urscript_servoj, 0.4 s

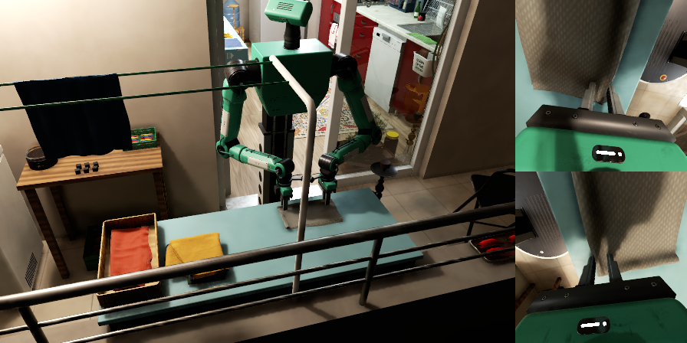R joints -10 8 -31 113 -2 -95 -57, 352 -99 814, 12 0 -99, 99 -1 12, 22. L joints 10 28 -56 113 17 -91 -32, 362 109 814, 11 1 -99, -99 1 -11, 23. Torso joints 808. Base. Camera 1685 -582 2013, -79 21 -58, 25 97 1
servoj([-0.1741, 0.1466, -0.5487, 1.9781, -0.0275, -1.6538, -1.0017]) # right
rq_move(204) # right
servoj([0.1682, 0.4813, -0.9764, 1.9650, 0.3040, -1.5955, -0.5579]) # left
rq_move(201) # left
set_torso([0.808])
set_base([0.000, 0.000, 0.0000])

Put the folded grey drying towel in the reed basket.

servoj([-0.1722, 0.1501, -0.5520, 1.9754, -0.0364, -1.6348, -0.9990]) # right
rq_move(214) # right
servoj([0.1690, 0.4844, -0.9778, 1.9625, 0.2907, -1.5761, -0.5587]) # left
rq_move(214) # left
set_base([0.000, 0.000, -0.0005])
